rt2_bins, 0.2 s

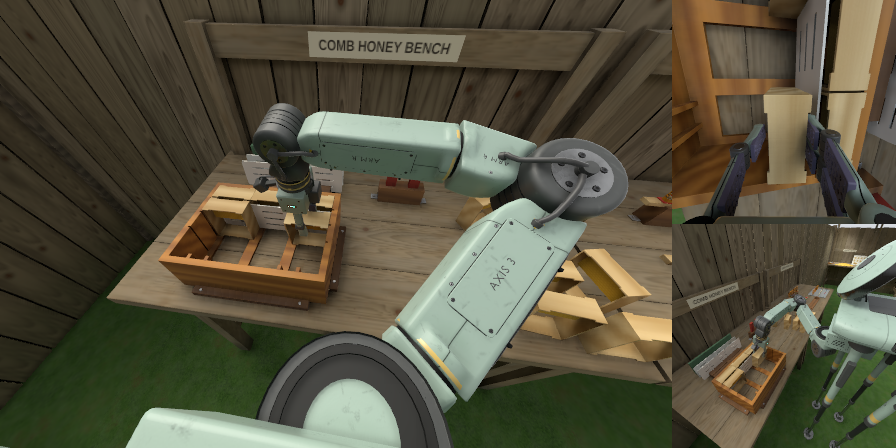R 589 137 110, 19 0 -98, 98 0 19, 47. Base. Head 8 49. Camera 233 11 518, 65 9 -75, 14 -99 0

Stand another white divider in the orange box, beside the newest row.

0 128 128 145 128 128 128 155 128 128 128 128 128
